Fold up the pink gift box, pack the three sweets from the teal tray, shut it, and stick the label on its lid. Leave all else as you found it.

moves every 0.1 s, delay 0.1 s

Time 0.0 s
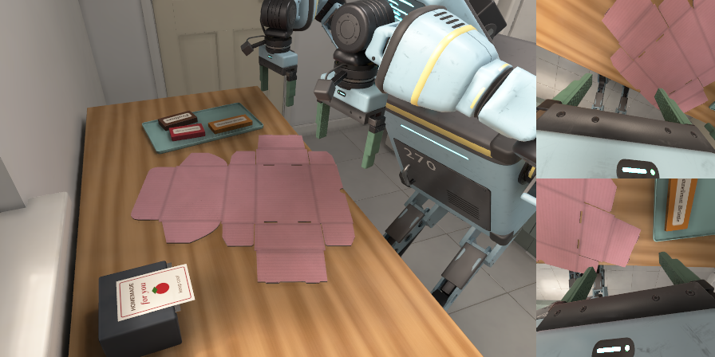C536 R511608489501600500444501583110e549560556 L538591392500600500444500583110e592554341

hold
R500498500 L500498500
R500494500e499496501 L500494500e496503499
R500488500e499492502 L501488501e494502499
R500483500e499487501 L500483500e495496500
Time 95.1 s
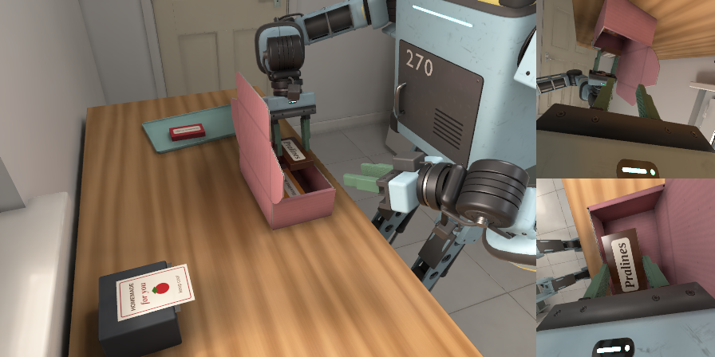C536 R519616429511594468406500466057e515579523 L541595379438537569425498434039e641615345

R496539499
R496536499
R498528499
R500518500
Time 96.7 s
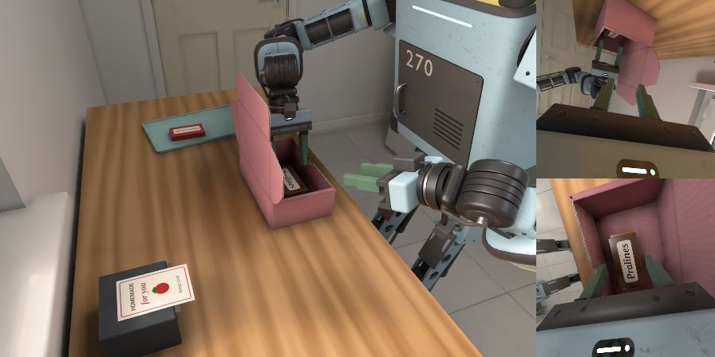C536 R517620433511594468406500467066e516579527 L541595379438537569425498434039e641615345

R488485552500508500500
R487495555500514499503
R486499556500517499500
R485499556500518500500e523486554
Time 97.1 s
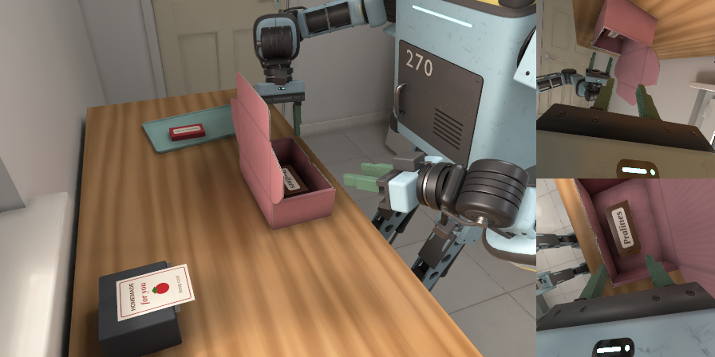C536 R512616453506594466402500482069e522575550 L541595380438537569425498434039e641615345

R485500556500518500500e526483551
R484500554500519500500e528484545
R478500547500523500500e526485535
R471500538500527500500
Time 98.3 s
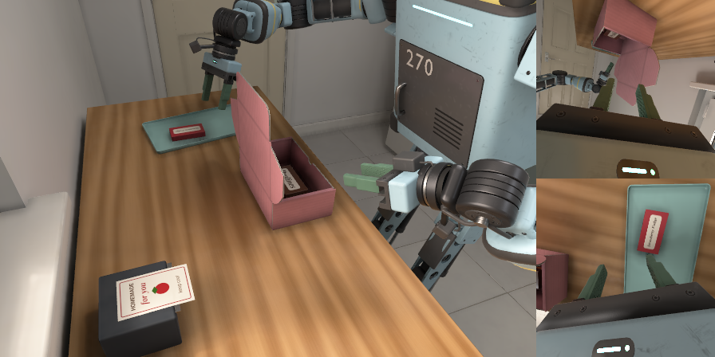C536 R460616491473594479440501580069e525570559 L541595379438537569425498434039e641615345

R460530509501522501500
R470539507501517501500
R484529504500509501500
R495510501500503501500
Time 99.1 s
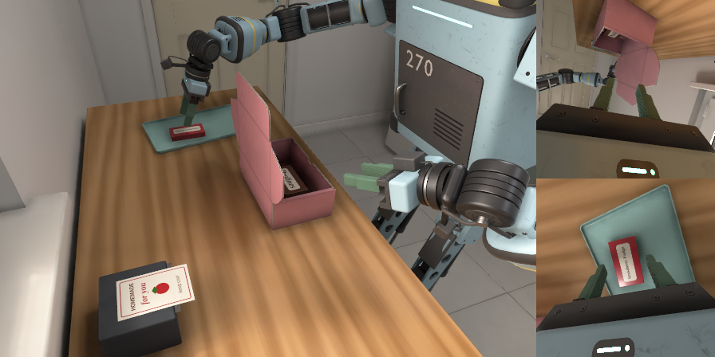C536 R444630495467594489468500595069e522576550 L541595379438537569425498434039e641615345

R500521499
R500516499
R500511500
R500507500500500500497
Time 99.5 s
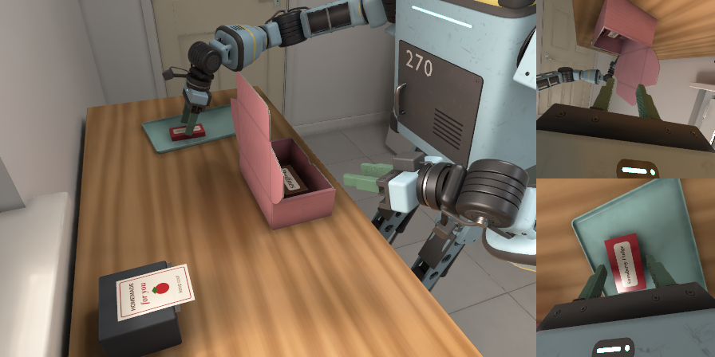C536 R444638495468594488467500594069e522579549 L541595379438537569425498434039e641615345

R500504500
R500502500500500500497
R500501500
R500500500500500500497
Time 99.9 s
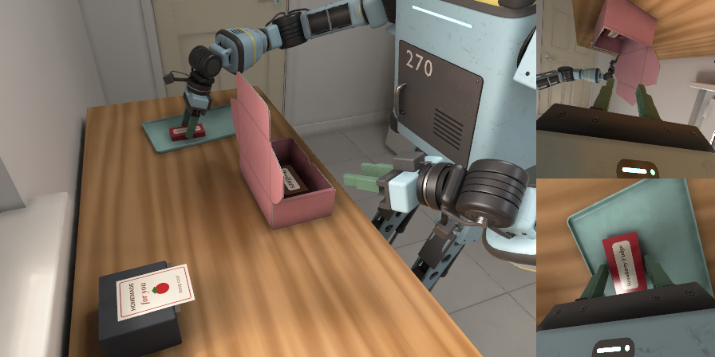C536 R444640495468594488467500594064e523579548 L541595379438537569425498434039e641615345

R500500500
R500500500500500500497
hold
R500500500500500500497
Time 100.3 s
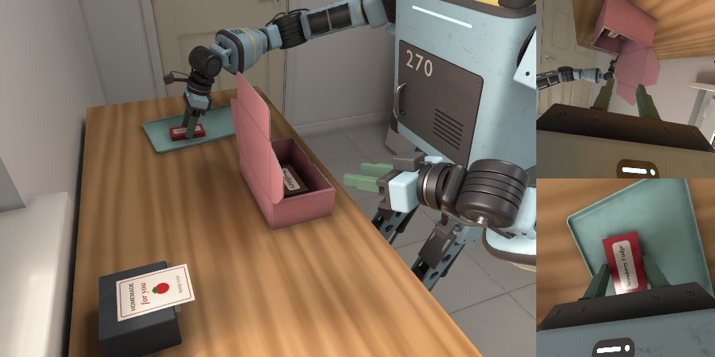C536 R444640495468594488467500594058e523579548 L541595379438537569425498434039e641615345

hold
R500500500500500500497
hold
R500499500
R500494500
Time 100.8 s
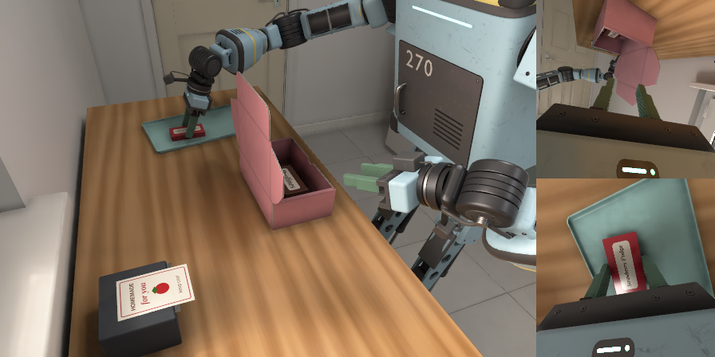C536 R444640495468594488467500594054e523579548 L541595379438537569425498434039e641615345

R500485500
R500464500500499500500
R503447499500497500500e496477509
R515441496500492500500e500474515
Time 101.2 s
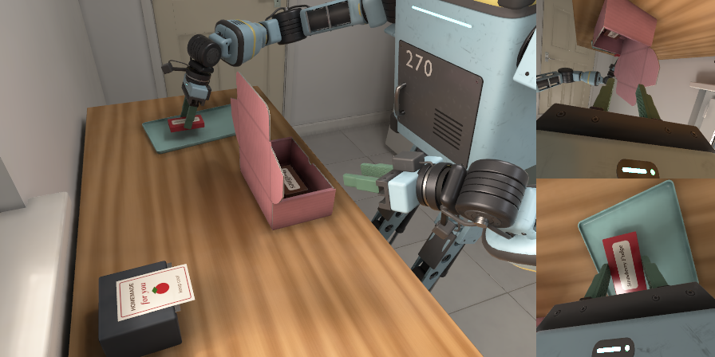C536 R445625495468594488465500594054e522573551 L541595379438537569425498434039e641615345

R530450492500485500500
R543471491500477500500
R554490491501471499500
R560500492501471499500
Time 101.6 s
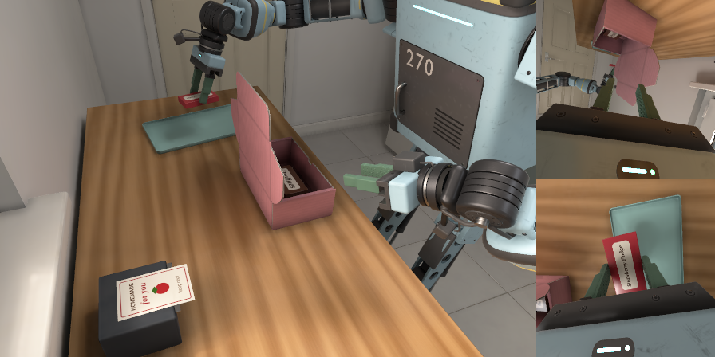C536 R462611491473594479437500578054e527568562 L541595379438537569425498434039e641615345

R562502493500472499500
R564502492500472499500
R562502489500472500500
R558503482500471499500e508496510
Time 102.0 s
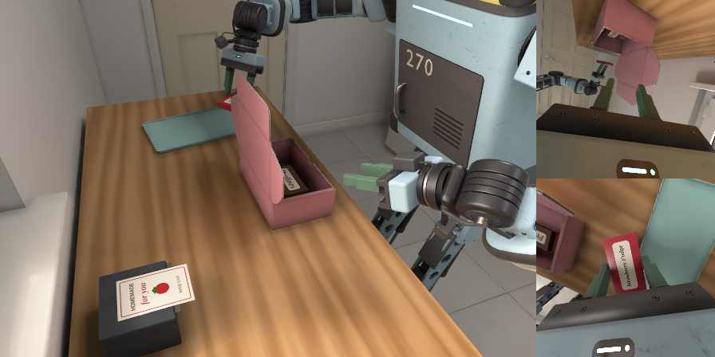C536 R490611488484594470411499545054e535566572 L541595380438537569425498434039e641615345

R551503474500469499500
R538503460499471499500
R527504448499475499500
R521504442500479500500
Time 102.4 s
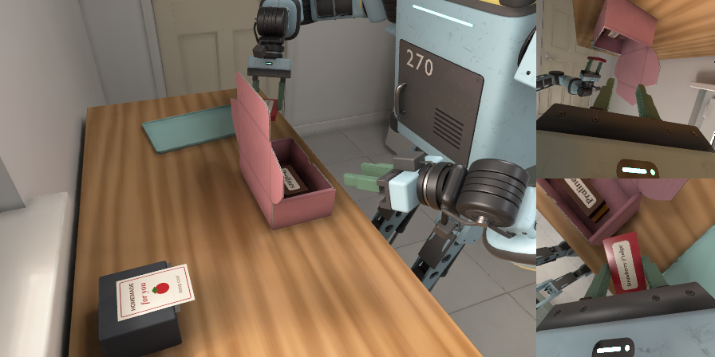C536 R508613471499594466400500504054e529570564 L541595380438537569425498434039e641615345

R518504441500482500500
R518504439500483499500e474512443
R517505438500485500500e477509440
R515505439500486500500
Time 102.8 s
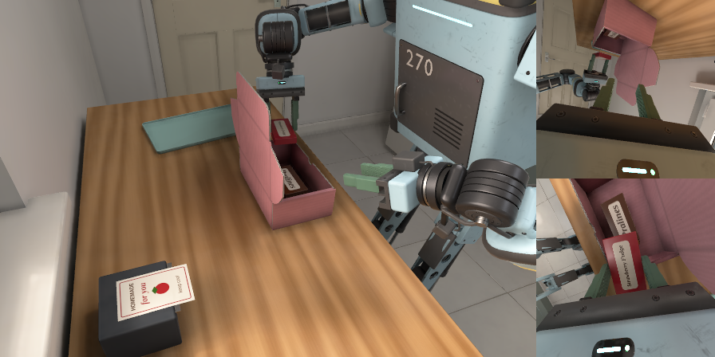C536 R516614445508594467403500478054e518576539 L541595380438537569425498434039e641615345

R513505444500487500500
R507501465
R502500489499498500500
hold
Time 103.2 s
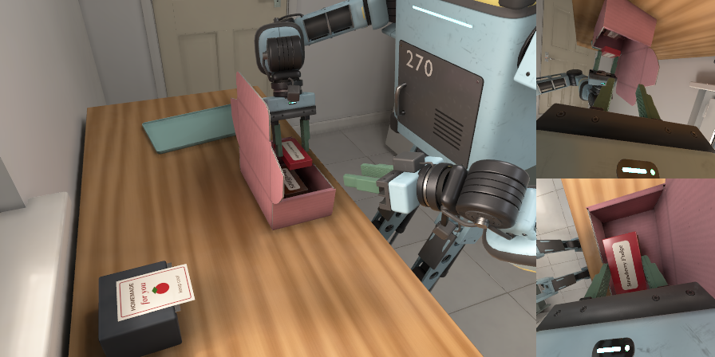C536 R519616429512594468406500466054e515578522 L541595379438537569425498434039e641615345

hold
hold
hold
R499512499
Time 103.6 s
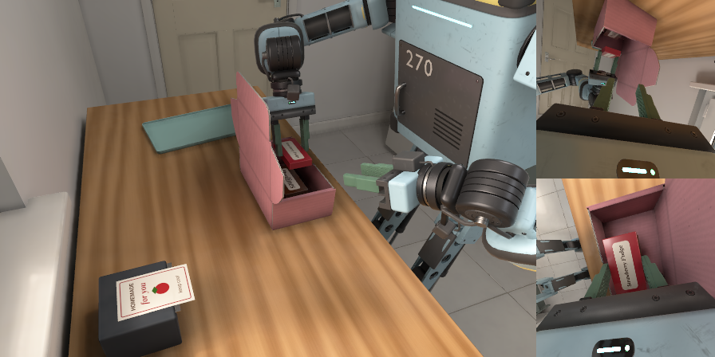C536 R519616429512594468406500466054e515578523 L541595379438537569425498434039e641615345

R497524499
R496529500
R496527500
R498522500
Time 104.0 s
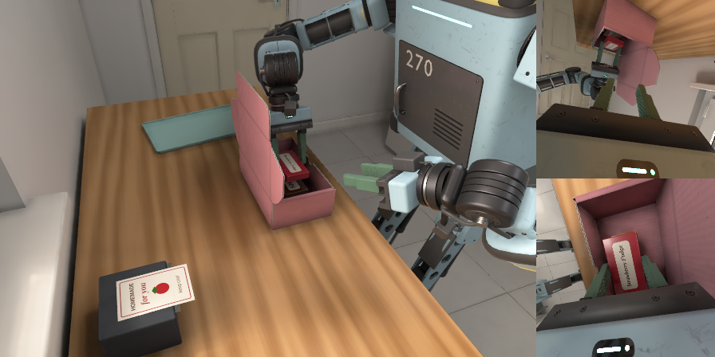C536 R518627429512594468406500466054e517583523 L541595379438537569425498434039e641615345

R500516500
R500510500
R500506500500500500504
hold
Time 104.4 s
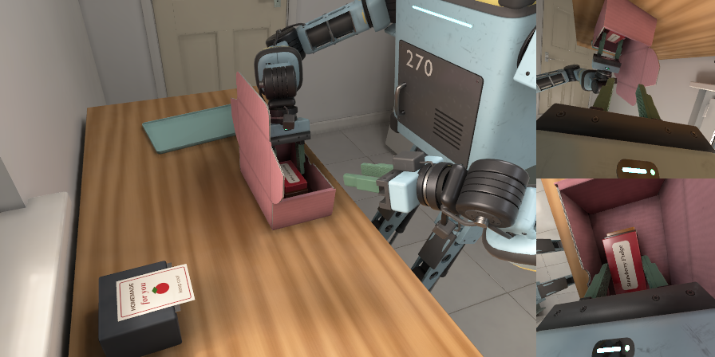C536 R518632429512594467406500466058e518585523 L541595380438537569425498434039e641615345

R500501500500500500505
hold
R500497500
R500489500
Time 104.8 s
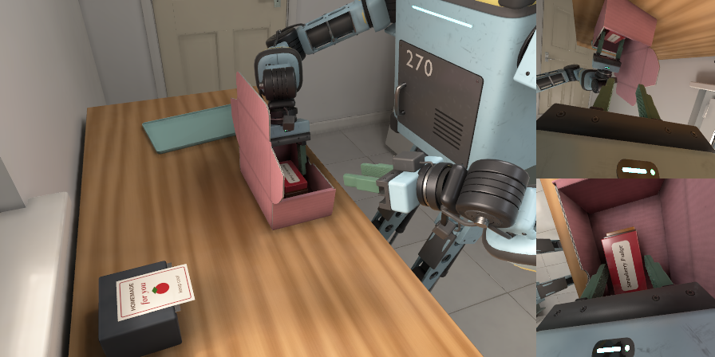C536 R518632429512594467406500466063e518585523 L541595379438537569425498434039e641615345

R501480500
R502477501
R502478502500502499500
R500479509500512494500e498491511
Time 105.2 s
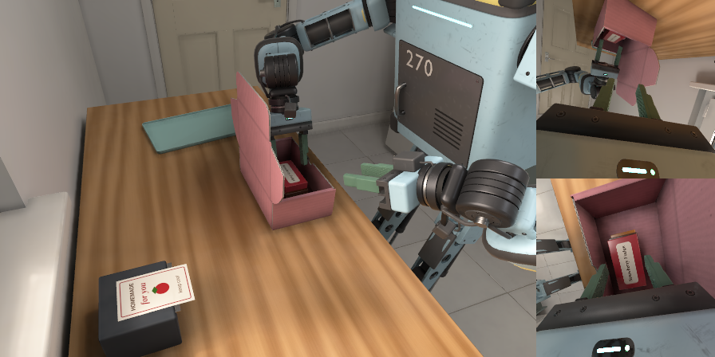C536 R518623429512594467406500467063e516582524 L541595379438537569425498434039e641615345

R499482517499522488500e501494521
R498482521499526485500
R498483521499527484500
R497483519498527485500
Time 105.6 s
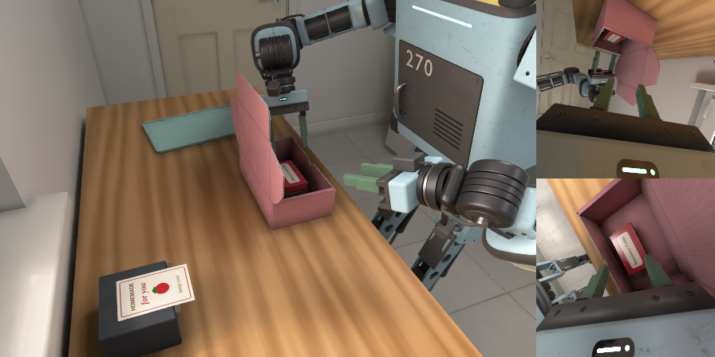C536 R517615437517590461402521504063e518580534 L541595380438537569425498434039e641615345

R496485517498526485500
R495486516499527485500
R494486516499527484500
R494486516498527485500
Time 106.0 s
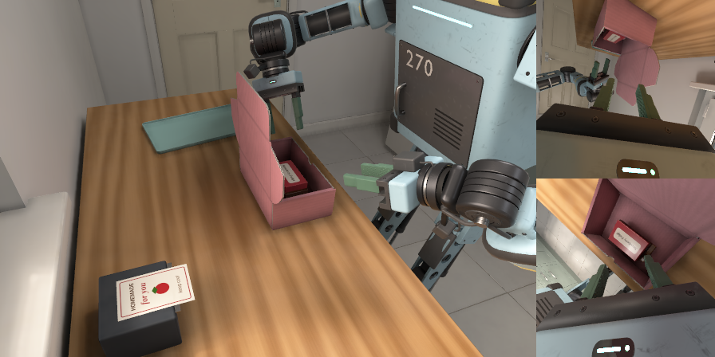C536 R515608445520585451419542541063e521579545 L541595379438537569425498434039e641615345

R494487516498527485500
R494488515499526485500
R494488514499526485500
R494488513498527485500e510492522
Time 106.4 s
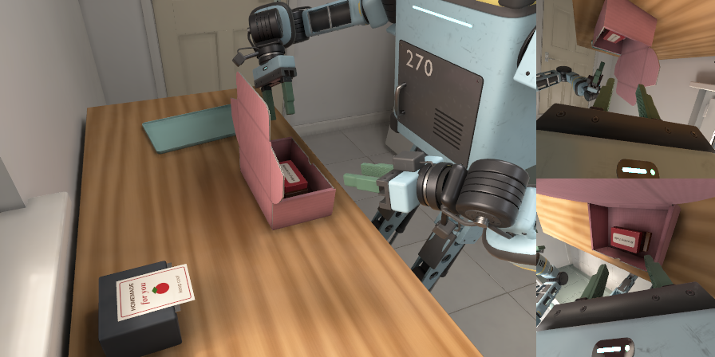C536 R512602452516580442454558567063e526578555 L541595379438537569425498434039e641615345

R495488512498526484500 L498502501501501500512
R495488511499523481500 L490513504505509502500
R495488509499519477497 L481524505509517504513
R494489508498516474500 L474524501511520505500
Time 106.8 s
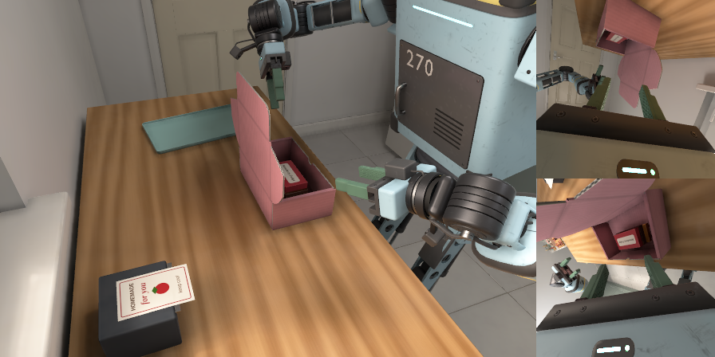C536 R510597456517574435498566575063e529575561 L537600381447530579417501444060e635617347

R493488508497514473500 L470518495511519505500
R493487508497513472497 L468510487508513504500
R494488507496513472500 L466505480505507502500
R494488505496513473497 L465503478503504501500
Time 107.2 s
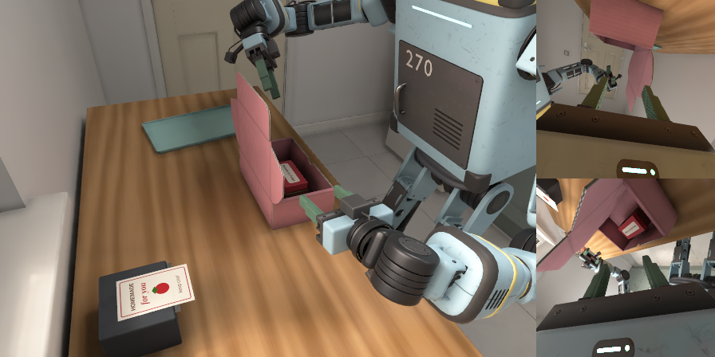C536 R507591460532561427541560568057e530575563 L523605375464515592407501463060e614614348

R492488504497513473500 L464502479501503500500
R492489502497513472497 L462501484
R490489499497513472500 L459501490500500500503
R483490492497513473497 L462502502
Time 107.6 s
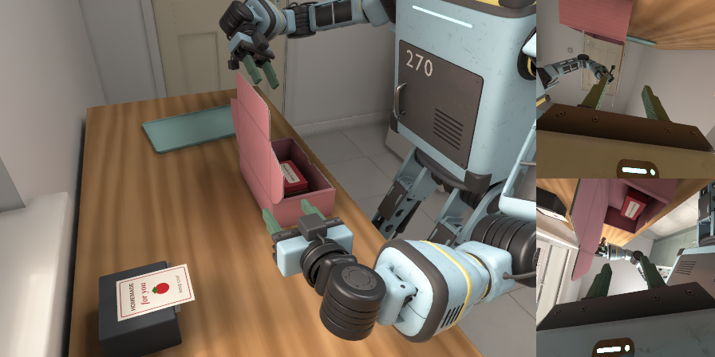C536 R503586461538542418576537554051e531577564 L506606368467514593406501467061e594604348

R474491485496513473500e491506485 L468501513500499500504
R464491477496513472497 L479502526
R460491473497512474500 L489502534
R474495481498508485497 L496502523
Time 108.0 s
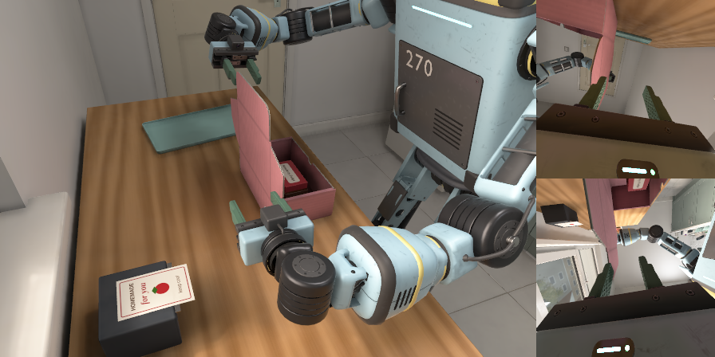C536 R489582451535523409593503537045e526580553 L496607378467514593406501466065e587603354

R491498493
R500499500500501500500
hold
hold
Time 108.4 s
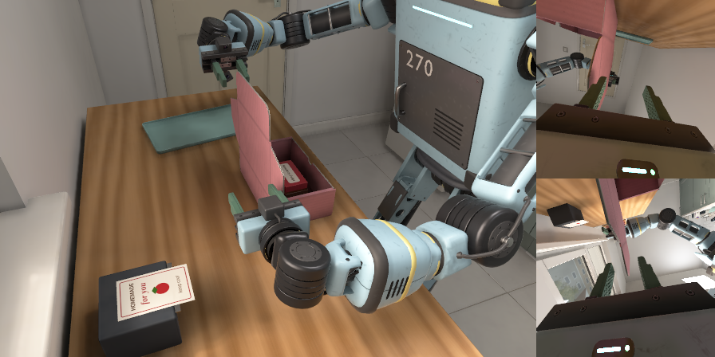C536 R487581450533521408594499534042e525581552 L496607380466514593406501466065e587603355

hold
R500500500500500500497
R500500500 L500500499499500500500
hold
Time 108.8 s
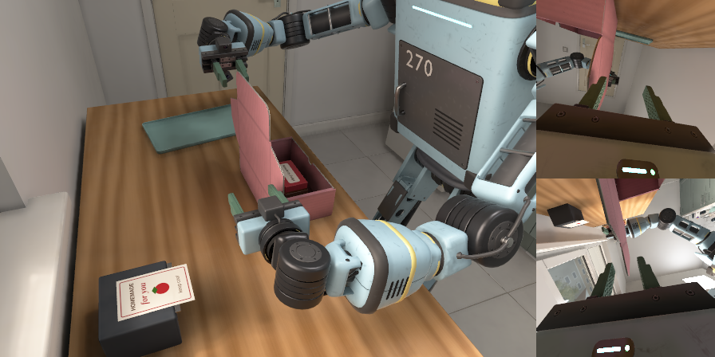C536 R487582450533521408594499534039e525581552 L496607380466514593406501466065e587603354

hold
hold
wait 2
R505500482500499500496
R510500465500499500487
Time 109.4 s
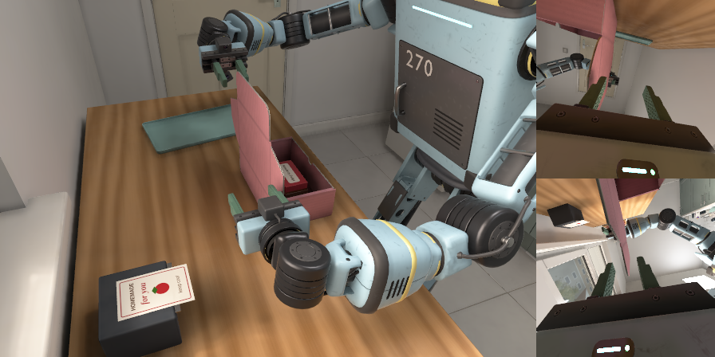C536 R487581447534520408594499534037e524581550 L496607380466514593406501466065e587603354

R513500459
R513500464500500500490 L500500500
R509500475
R505500485500500500484
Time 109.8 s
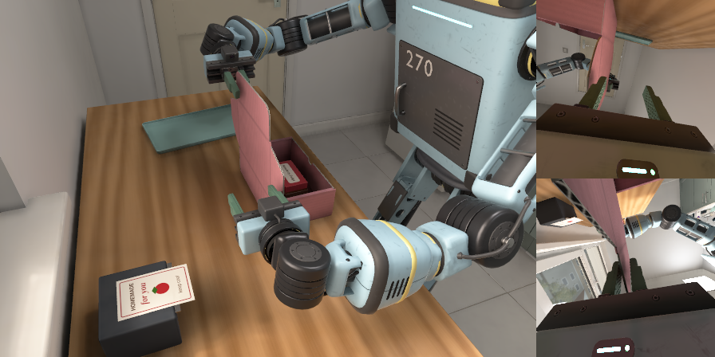C536 R493582431534521408594499535016e521583541 L496607380466514593406501466065e587603354

R502500493
R501500497e499496501
Re499496502 L504500501
L508499502501500500500
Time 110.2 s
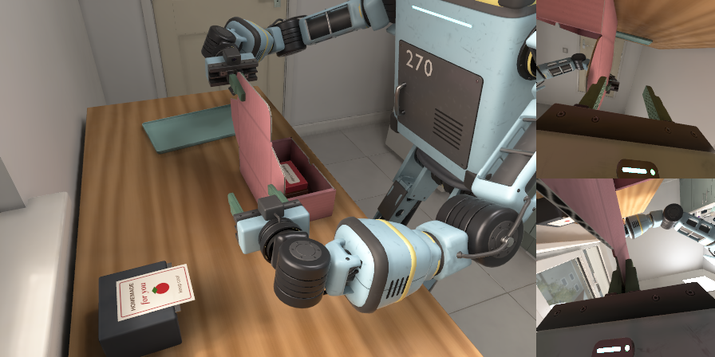C536 R493582430534521408594499535002e521582540 L497607380466514593406501466065e588604354

L513499504
L516500507
L518500513
L518500519
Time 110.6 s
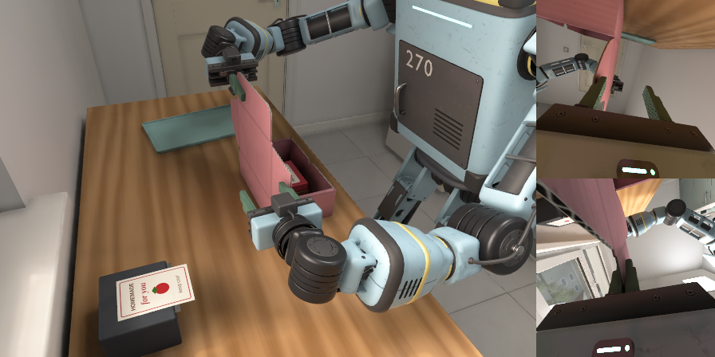C536 R493582430535521409593499536002e521582540 L503606383466514593406501466064e595609354

L514500525
L509500529
L504500530
L500500530
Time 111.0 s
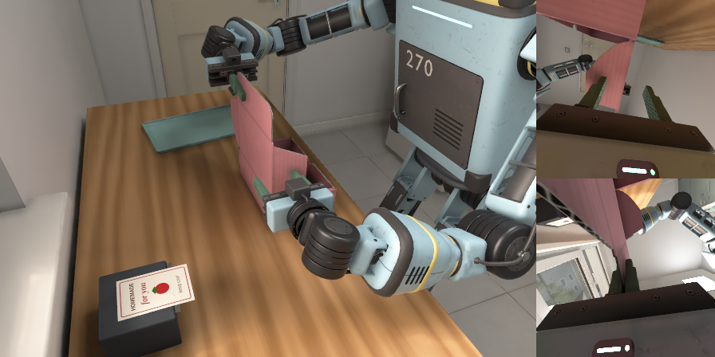C536 R493582430536521409593499536002e521582540 L507606395466514593406501466064e600615358

L492500526
L485500522500500500468
L489499518
L497500513500500500460
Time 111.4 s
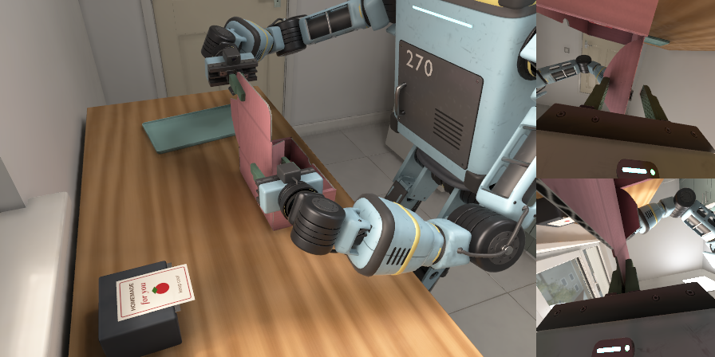C536 R493582430534521408594499535002e521582540 L503606405467514593406501466041e596615363

L499500507500500500466
L496500501500499500474
L496500500
R500500499 L497500501
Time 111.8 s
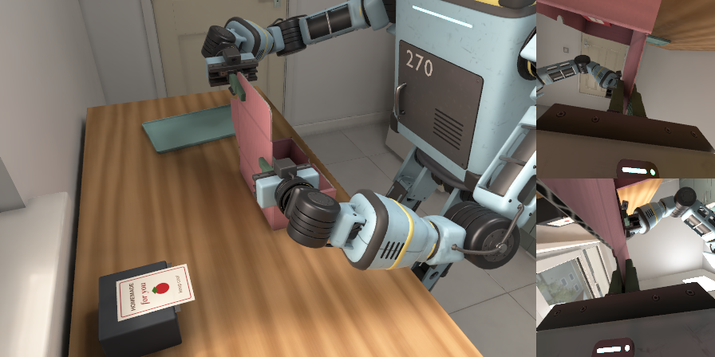C536 R493582430535521408594499535002e521582540 L502606406467514593406501466008e595615364

hold
hold
hold
R501500498500501500523
R499500501500501501535
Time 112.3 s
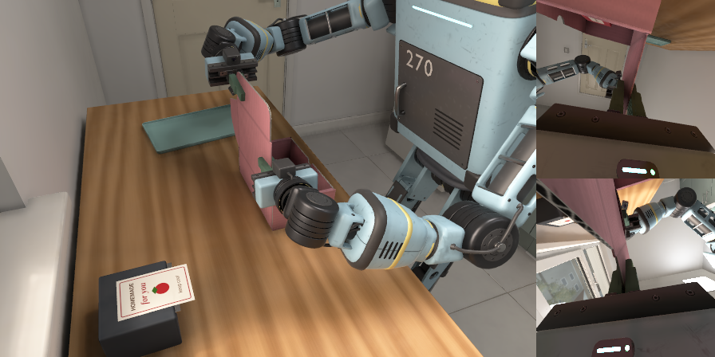C536 R493582430534520408594499535003e521582541 L502606406467514593406501466008e595615364

R491500523
R481501546500500500527
R472505550
R465511540498500499510
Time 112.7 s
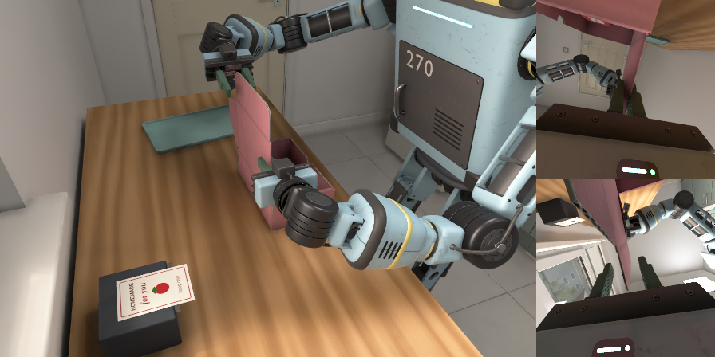C536 R487582442533521408594500534052e523581547 L502606407466513593406501466008e595615364

R462523524497500499500
R464537510497500499504
R476549502497500499500
R492553500497500499500
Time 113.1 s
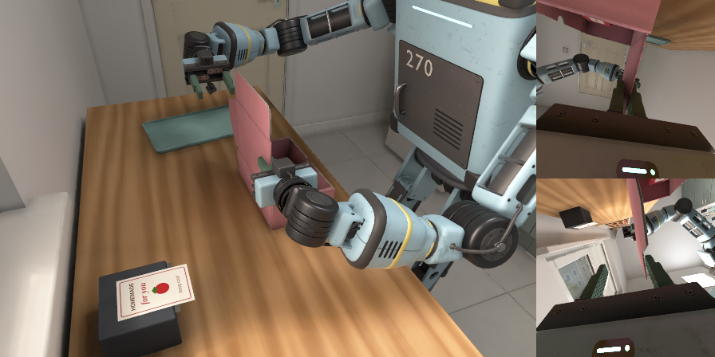C536 R472594452534516407594500534065e521586538 L502606407466513593406501466008e595615364

R508536503
R519512506e511507519
R524500503e512503526
R527500497
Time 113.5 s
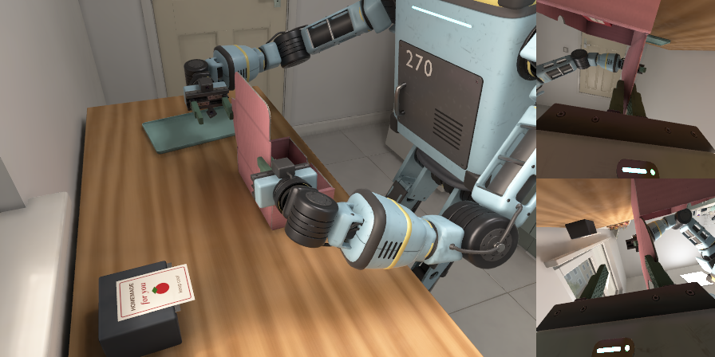C536 R476606453533514407594500534065e526590542 L502606407467513593406501467008e595615364

R528501489
R525500484
R522500480
R519500477
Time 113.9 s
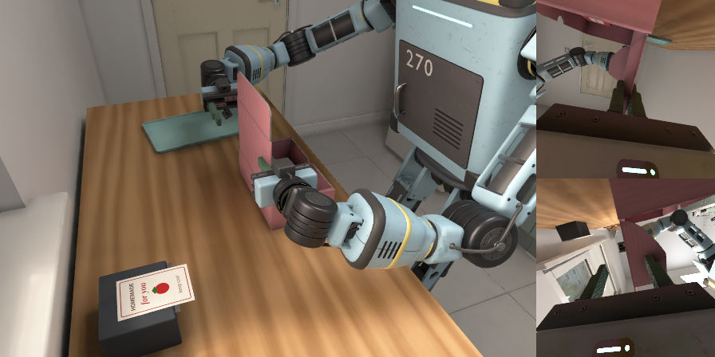C536 R487606449533514407594500534065e530593547 L502606407468513594406501467008e595615364

R510500474
R503500473500499500467
R503500479
R506500488500500500460
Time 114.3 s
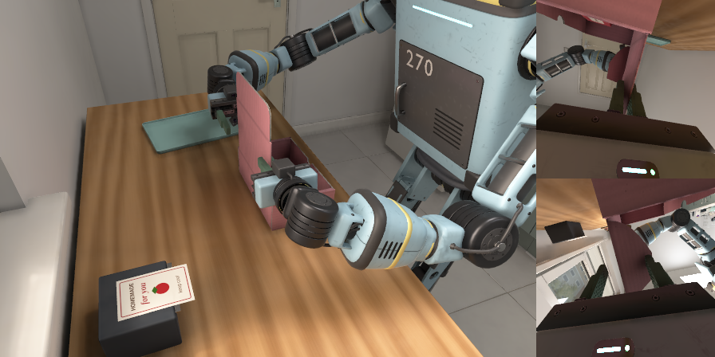C536 R492606437535514407594500535046e528595541 L502606406466513593406501466008e595615364

R503500494500501500461
R498500495500501500469
hold
hold
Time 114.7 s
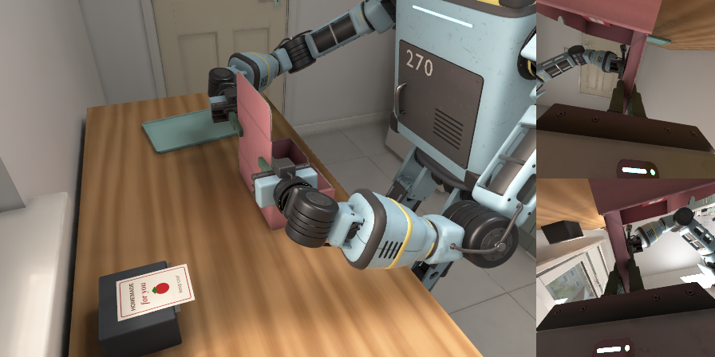C536 R492606435535514407594500535009e528595540 L502606406467513593406501467008e595615364

hold
R499500499500501500522
R500500503
R499500511500502500534
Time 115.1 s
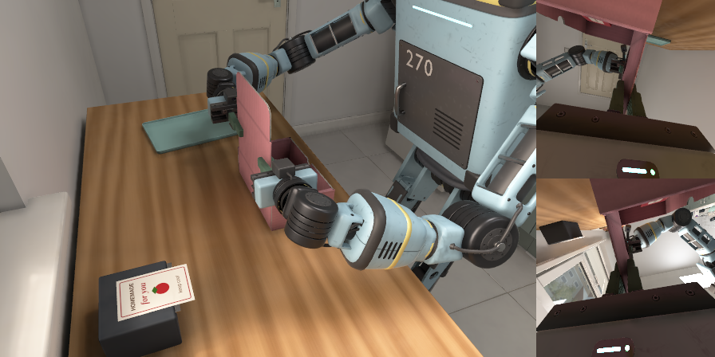C536 R492606435535514407593500536028e528595540 L502606406466513593406501466008e595615364

R491501530
R482498543500500500521e502490520
R473484534500500500500e493483508
R468469514500500500510e484481492
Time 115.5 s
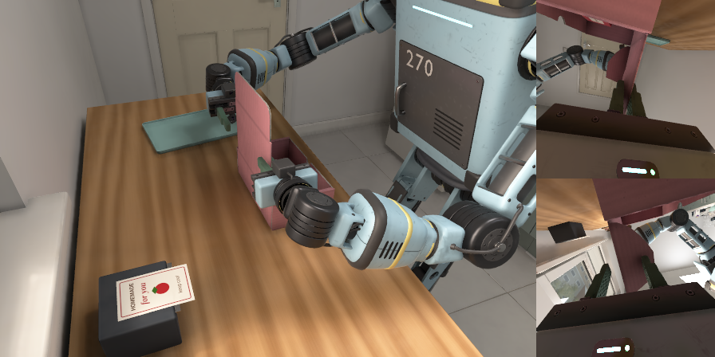C536 R486605449534514407594499534063e528591546 L502606407466513593406501466008e595615364

R469458497e480479483
R475456486500500500504e479479479
R485456474e482480477
R494461462
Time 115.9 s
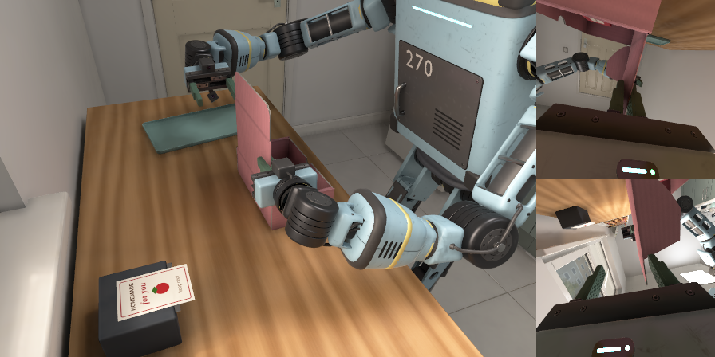C536 R474587446534514407594500535075e520582537 L502606407466513593406501466008e595615364

R505473454
R513485453
R520493474501500496500
R525498498503500491500
